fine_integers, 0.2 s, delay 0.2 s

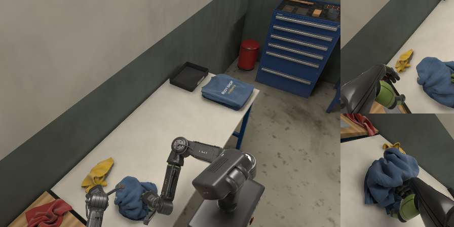R 409 59 22, 15 -3 -99, 98 -14 15, 40, tips 15 21 124, 21 76 125, 4 76 125, -13 73 122, -28 75 110. L 514 212 244, 0 -1 -100, -95 30 0, 41, tips 15 -19 124, 21 -75 125, 4 -75 126, -13 -76 122, -28 -78 110. Base. Camera -52 360 1294, 44 -53 -73, -80 -59 -6
40859,5870,2157,22836,19780,1424,3991,1521,2128,12410,2109,7599,12540,444,7639,12534,-1268,7335,12158,-2751,7519,10969,51449,21195,24447,18508,-25317,79,4053,1451,-1925,12440,2101,-7473,12541,407,-7482,12570,-1264,-7604,12197,-2802,-7787,10965,0,0,0

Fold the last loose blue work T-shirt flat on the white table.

40879,5851,1906,22855,19800,1361,1523,1585,3533,12200,2087,6471,12359,444,6901,12442,-1267,6680,12156,-2746,6838,10922,51457,21207,24445,18513,-25322,62,4037,1464,-1963,12442,2098,-7480,12539,410,-7427,12564,-1260,-7551,12197,-2797,-7806,10964,-1,1,0
